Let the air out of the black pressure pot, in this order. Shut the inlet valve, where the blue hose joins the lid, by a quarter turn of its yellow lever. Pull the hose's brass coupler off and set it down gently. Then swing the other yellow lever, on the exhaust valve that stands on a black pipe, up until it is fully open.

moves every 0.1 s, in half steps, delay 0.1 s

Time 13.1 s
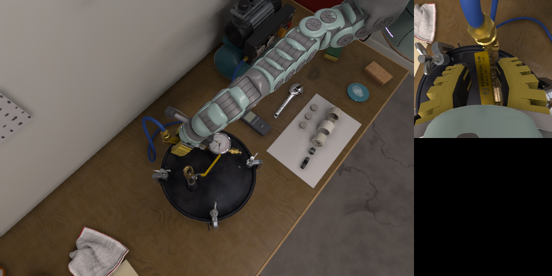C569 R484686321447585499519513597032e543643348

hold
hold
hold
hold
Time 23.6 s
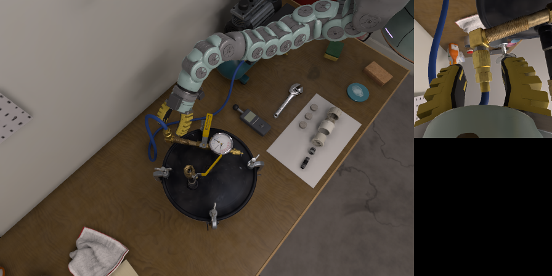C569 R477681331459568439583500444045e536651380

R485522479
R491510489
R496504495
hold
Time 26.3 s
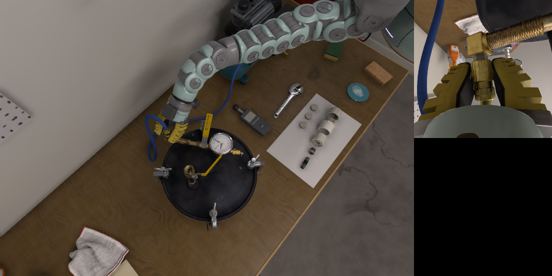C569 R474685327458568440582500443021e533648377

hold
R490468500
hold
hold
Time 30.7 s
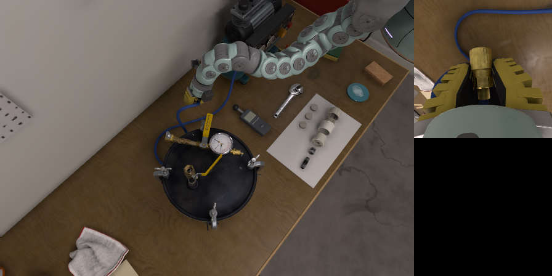C569 R494714372470595491583531546021e550670377

R528586516528472496500
R529590514526472494500
R526590512525472493500
R525594510525472493500
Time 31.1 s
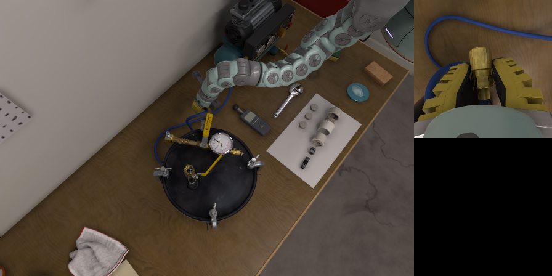C569 R500732375474596504573517567021e555679374

R517592507522472494500
R512582504519476494500
R506562502515482493500
R503532500
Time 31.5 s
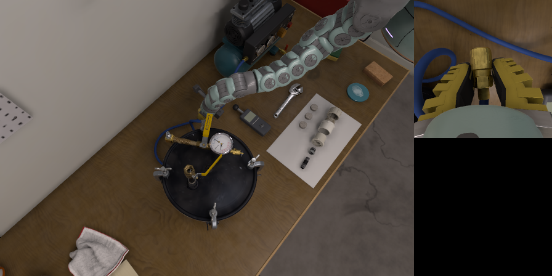C569 R503750377477596514560502580021e555687376

R502512501503498500500
hold
hold
hold
hold
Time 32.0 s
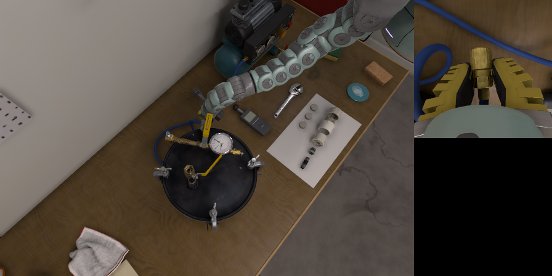C569 R504753377478596516558500582021e553687377

hold
R498496499
hold
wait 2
R516510495
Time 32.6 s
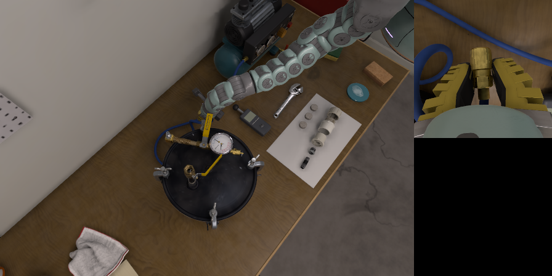C569 R504752377478596516558500582021e553687377

R533520489
R552532483
R559536484
R563538484
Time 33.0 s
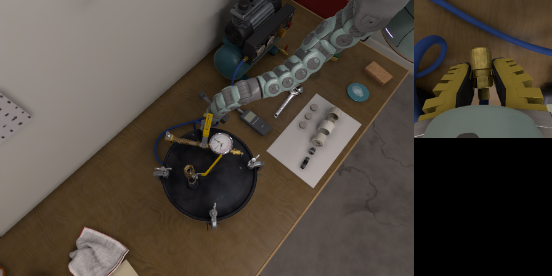C569 R510756374477596516558500582021e559691374

R565538483
R565534483
R566532481
R562528483
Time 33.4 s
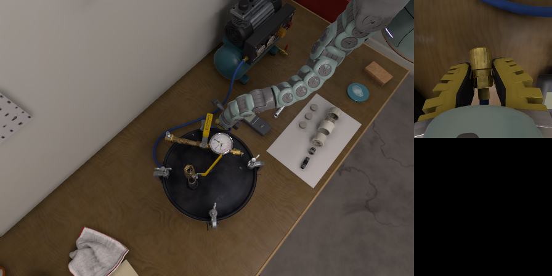C569 R524764371477596516558500582021e572698368

R556524484
R541522488
R526520492
R511512498
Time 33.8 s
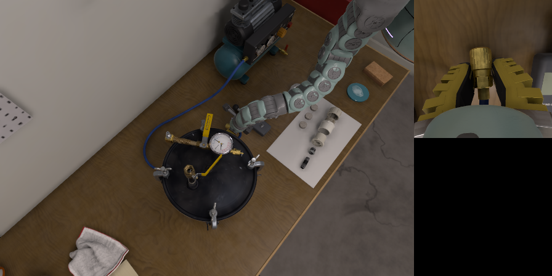C569 R534769368477596516558500582021e583701364

R506504499
hold
hold
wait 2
R500504500
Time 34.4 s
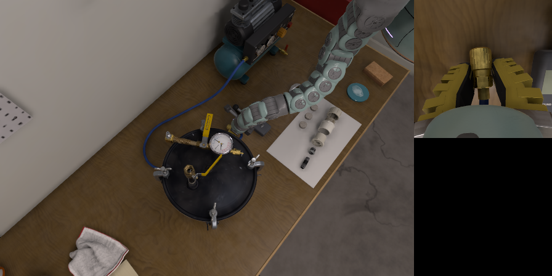C569 R535770368477596516558500582021e584702364

R500510500
R499512502
R497510500
R498510499
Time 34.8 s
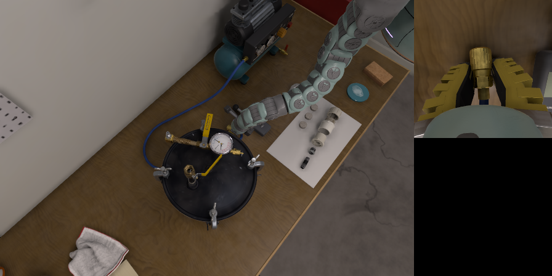C569 R535772368478596516558500582021e583703365

R498510499
R500510500
R499510502
R499510502
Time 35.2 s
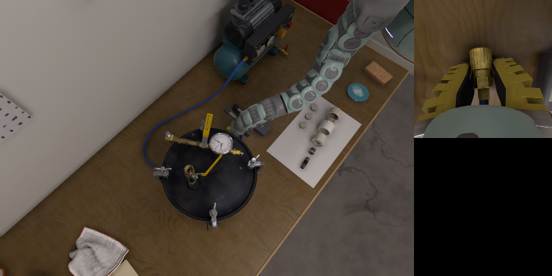C569 R535774368478596516558500582021e582704366

R500500500
hold
hold
hold
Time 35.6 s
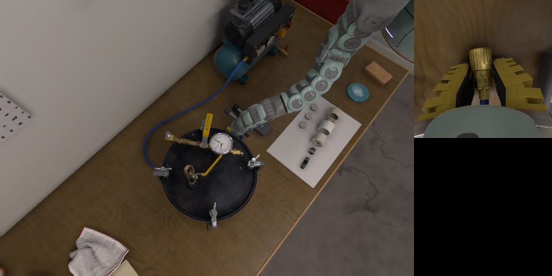C569 R535775368478596516558500582021e582704366

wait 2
R500498500500500500522
hold
R499500502
hold
